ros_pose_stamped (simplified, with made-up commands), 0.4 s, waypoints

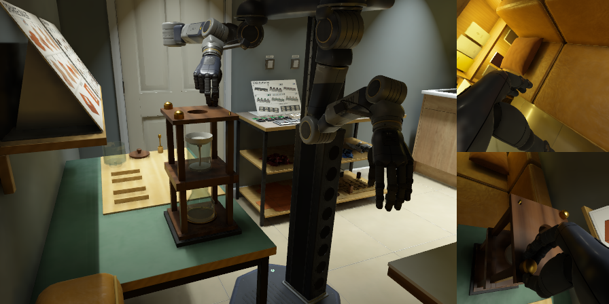R 362 -8 381, 0 0 -100, 66 75 1, 16, tips 11 29 124, 25 60 125, 6 61 125, -10 40 58, -21 40 53. L 223 481 237, 0 0 -100, -70 -72 0, 96, tips 15 12 123, 21 -106 124, 4 -106 125, -13 -107 122, -28 -104 102. Base. Camera 853 857 547, -51 -80 -32, -85 53 0
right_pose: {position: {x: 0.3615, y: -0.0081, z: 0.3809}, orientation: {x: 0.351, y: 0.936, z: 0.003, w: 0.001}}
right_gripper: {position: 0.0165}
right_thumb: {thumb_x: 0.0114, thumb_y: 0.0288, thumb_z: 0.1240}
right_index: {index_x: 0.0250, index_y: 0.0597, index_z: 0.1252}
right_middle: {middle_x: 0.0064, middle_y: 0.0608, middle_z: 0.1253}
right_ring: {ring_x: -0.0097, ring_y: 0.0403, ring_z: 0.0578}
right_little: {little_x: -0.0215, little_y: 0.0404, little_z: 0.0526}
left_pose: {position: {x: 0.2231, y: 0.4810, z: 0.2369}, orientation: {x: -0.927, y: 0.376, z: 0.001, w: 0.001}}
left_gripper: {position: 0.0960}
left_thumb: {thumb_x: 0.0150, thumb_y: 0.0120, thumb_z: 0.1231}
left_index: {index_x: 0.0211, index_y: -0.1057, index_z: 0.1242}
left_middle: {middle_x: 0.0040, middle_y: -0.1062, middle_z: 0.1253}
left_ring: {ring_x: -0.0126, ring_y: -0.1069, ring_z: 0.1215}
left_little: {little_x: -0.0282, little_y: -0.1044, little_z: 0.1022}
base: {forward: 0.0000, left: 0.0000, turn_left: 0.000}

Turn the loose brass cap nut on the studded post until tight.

right_pose: {position: {x: 0.3624, y: -0.0081, z: 0.3814}, orientation: {x: 0.375, y: 0.927, z: 0.002, w: 0.001}}
right_gripper: {position: 0.0017}
right_thumb: {thumb_x: 0.0214, thumb_y: 0.0609, thumb_z: 0.1110}
right_index: {index_x: 0.0208, index_y: 0.0438, index_z: 0.1193}
right_middle: {middle_x: 0.0052, middle_y: 0.0448, middle_z: 0.1183}
right_ring: {ring_x: -0.0097, ring_y: 0.0421, ring_z: 0.0561}
right_little: {little_x: -0.0212, little_y: 0.0408, little_z: 0.0519}
left_pose: {position: {x: 0.2234, y: 0.4814, z: 0.2366}, orientation: {x: -0.926, y: 0.379, z: 0.003, w: -0.001}}
base: {forward: 0.0004, left: 0.0006, turn_left: 0.000}
